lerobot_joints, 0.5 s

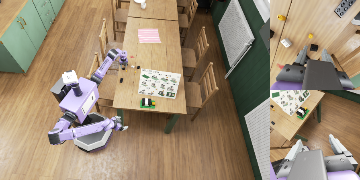R joints 158 37 42 106 -11 -53 -12, 505 -70 1091, 31 57 -76, 88 -48 0, 94. L joints 156 36 -77 100 38 -51 -134, 144 687 810, 0 -1 -100, -76 -65 0, 51. Torso joints 635. Base. Camera 772 -557 2431, -19 51 -84, 91 40 4
{"right_j1.pos": 157.6, "right_j2.pos": 36.7, "right_j3.pos": 42.1, "right_j4.pos": 105.8, "right_j5.pos": -11.4, "right_j6.pos": -53.2, "right_j7.pos": -11.8, "right_grip.pos": 100, "left_j1.pos": 155.8, "left_j2.pos": 36.4, "left_j3.pos": -77.3, "left_j4.pos": 99.5, "left_j5.pos": 38.0, "left_j6.pos": -50.8, "left_j7.pos": -133.8, "left_grip.pos": 55, "t1.pos": 635.3, "forward.pos": 0.0, "left.pos": 0.0, "turn_left.pos": 0.0}

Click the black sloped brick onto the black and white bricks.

{"right_j1.pos": 157.6, "right_j2.pos": 36.6, "right_j3.pos": 42.0, "right_j4.pos": 105.8, "right_j5.pos": -11.4, "right_j6.pos": -53.2, "right_j7.pos": -11.7, "right_grip.pos": 100, "left_j1.pos": 155.7, "left_j2.pos": 38.4, "left_j3.pos": -78.1, "left_j4.pos": 97.7, "left_j5.pos": 37.8, "left_j6.pos": -50.4, "left_j7.pos": -136.1, "left_grip.pos": 55, "t1.pos": 635.2, "forward.pos": 0.1, "left.pos": 0.0, "turn_left.pos": 0.0}
